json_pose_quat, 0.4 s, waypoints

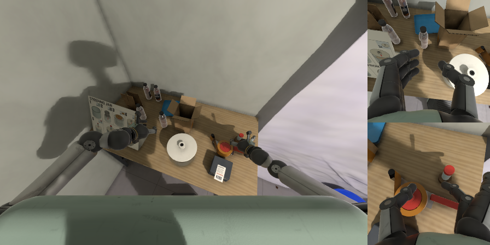R 496 -352 128, 73 2 -68, 4 -100 1, 52, tips 0 -36 145, 23 102 129, 0 34 146, -23 103 129. L 496 190 287, 69 -20 -69, -29 -96 -1, 40, tips 0 29 145, 23 -28 146, 0 -28 146, -23 -28 147. Base. Head 0 54. Camera 126 -1 849, 58 0 -81, 0 -100 0
{"right": {"position": [0.496, -0.352, 0.128], "rotation": [0.003, -0.917, -0.018, -0.398], "gripper": 0.052, "thumb": [0.000, -0.036, 0.145], "index": [0.023, 0.102, 0.129], "middle": [0.000, 0.034, 0.146], "ring": [-0.023, 0.103, 0.129]}, "left": {"position": [0.496, 0.190, 0.287], "rotation": [0.053, 0.910, -0.135, 0.388], "gripper": 0.040, "thumb": [0.000, 0.029, 0.145], "index": [0.023, -0.028, 0.146], "middle": [0.000, -0.028, 0.146], "ring": [-0.023, -0.028, 0.147]}, "base": [0.000, 0.000, 0.000], "head": [0.000, 0.951]}

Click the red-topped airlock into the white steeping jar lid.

{"right": {"position": [0.506, -0.414, 0.116], "rotation": [-0.011, -0.907, 0.037, -0.419], "gripper": 0.053}, "left": {"position": [0.496, 0.190, 0.288], "index": [0.023, -0.028, 0.147], "middle": [0.000, -0.029, 0.147]}}
